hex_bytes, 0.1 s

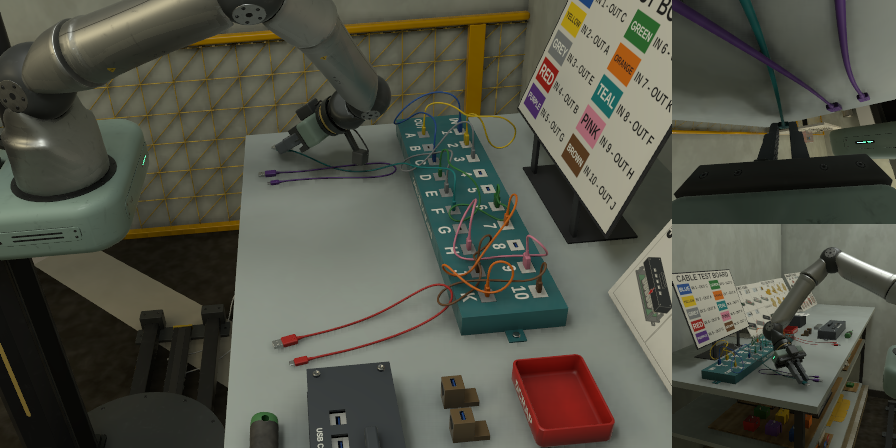R -129 626 1224, -71 58 40, -51 -2 -86, 14. Camera 656, -3 55 83, 100 5 0

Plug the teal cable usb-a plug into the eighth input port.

7DC86472381C86C907E9B
